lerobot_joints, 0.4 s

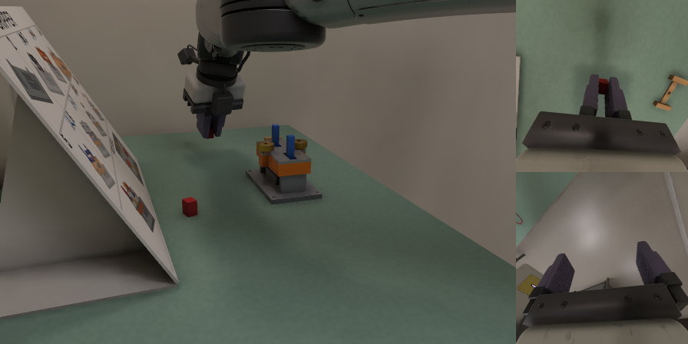R joints 111 11 -88 93 -66 87 22, 446 68 321, -4 14 -99, 88 -46 -10, 94. L joints 82 48 -93 59 -99 58 24, 698 465 57, 38 6 -92, 15 -99 0, 14. Torso joints 256. Base. Camera -124 658 264, 89 -31 -33, -33 -94 1
{"right_j1.pos": 111.5, "right_j2.pos": 10.7, "right_j3.pos": -87.6, "right_j4.pos": 93.0, "right_j5.pos": -65.5, "right_j6.pos": 87.5, "right_j7.pos": 21.8, "right_grip.pos": 100, "left_j1.pos": 82.3, "left_j2.pos": 47.7, "left_j3.pos": -93.5, "left_j4.pos": 59.5, "left_j5.pos": -98.8, "left_j6.pos": 58.3, "left_j7.pos": 23.7, "left_grip.pos": 15, "t1.pos": 256.2, "forward.pos": 0.0, "left.pos": 0.0, "turn_left.pos": 0.0}

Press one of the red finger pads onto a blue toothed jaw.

{"right_j1.pos": 111.5, "right_j2.pos": 10.7, "right_j3.pos": -87.6, "right_j4.pos": 92.9, "right_j5.pos": -65.5, "right_j6.pos": 87.5, "right_j7.pos": 21.8, "right_grip.pos": 100, "left_j1.pos": 90.4, "left_j2.pos": 54.5, "left_j3.pos": -95.4, "left_j4.pos": 78.9, "left_j5.pos": -104.3, "left_j6.pos": 72.0, "left_j7.pos": 62.5, "left_grip.pos": 0, "t1.pos": 255.7, "forward.pos": 0.0, "left.pos": 0.0, "turn_left.pos": 0.0}
